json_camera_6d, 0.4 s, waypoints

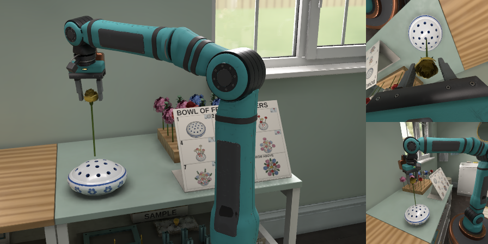R -312 -86 1359, 3 89 46, -100 0 6, 56. Base. Camera 1423, -1 -95 -30
{"arm": {"position": [-0.312, -0.086, 1.359], "rotation": [-0.058, 0.456, -0.888, -0.998, -0.002, 0.064], "gripper": 0.056}, "base": [0.000, 0.000, 0.000]}

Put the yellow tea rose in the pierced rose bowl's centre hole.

{"arm": {"position": [-0.312, -0.074, 1.364], "rotation": [-0.057, 0.447, -0.893, -0.998, 0.005, 0.067], "gripper": 0.053}, "base": [0.000, 0.000, 0.000]}
